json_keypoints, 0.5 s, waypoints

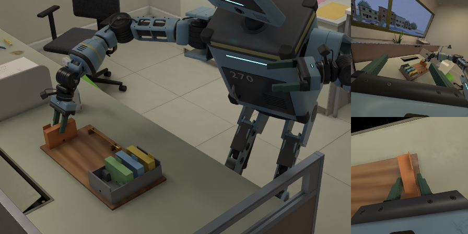R 515 -649 79, 36 -9 -93, -22 -98 1, 39. L 427 209 484, 53 -84 -7, -84 -54 8, 110. Base. Camera 1651 731 1164, -69 -49 -52, -56 83 -4
{"right": {"points": [471.6, -638.5, 190.5, 521.3, -620.5, 78.8, 508.2, -677.9, 79.3]}, "left": {"points": [363.5, 310.1, 492.5, 372.7, 174.0, 489.2, 481.9, 243.6, 479.1]}, "base": [0.0, 0.0, 0.000]}

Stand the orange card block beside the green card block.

{"right": {"points": [471.4, -638.4, 193.5, 519.1, -629.2, 81.9, 510.1, -669.1, 82.2]}, "left": {"points": [363.4, 310.2, 492.5, 372.6, 174.0, 489.2, 481.9, 243.7, 479.1]}, "base": [0.0, -0.1, 0.000]}
